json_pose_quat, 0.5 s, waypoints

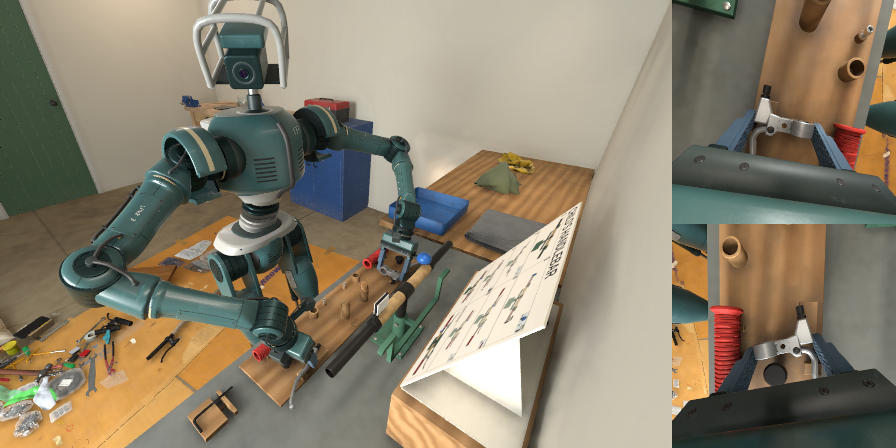R 388 -225 19, -9 36 -93, 97 23 -1, 76. L 394 195 19, 0 -37 -93, -100 0 0, 76. Base. Camera 769 -539 656, -56 67 -49, 77 64 0
{"right": {"position": [0.388, -0.225, 0.019], "rotation": [0.151, -0.609, -0.771, -0.113], "gripper": 0.076}, "left": {"position": [0.394, 0.195, 0.019], "rotation": [0.131, 0.694, -0.695, 0.134], "gripper": 0.076}, "base": [0.000, 0.000, 0.000]}

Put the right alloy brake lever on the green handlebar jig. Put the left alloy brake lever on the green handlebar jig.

{"right": {"position": [0.396, -0.241, 0.074], "rotation": [0.146, -0.619, -0.762, -0.120], "gripper": 0.067}, "left": {"position": [0.400, 0.216, 0.076], "rotation": [0.130, 0.693, -0.695, 0.137], "gripper": 0.066}}
